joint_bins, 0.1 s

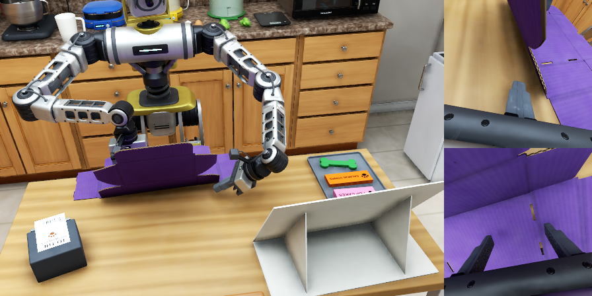R joints 75 32 -87 108 -107 86 -104, 409 -82 38, 6 5 -100, -1 -100 -5, 88. L joints 73 32 -90 43 -42 86 -108, 519 170 31, -27 -74 -62, -94 35 0, 0. Torso joints 388. Base. Camera 1459 75 840, -81 10 -57, 13 99 -3

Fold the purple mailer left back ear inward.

127 124 126 124 126 128 129 203 128 128 128 128 128 128 128 0 128 128 128 128
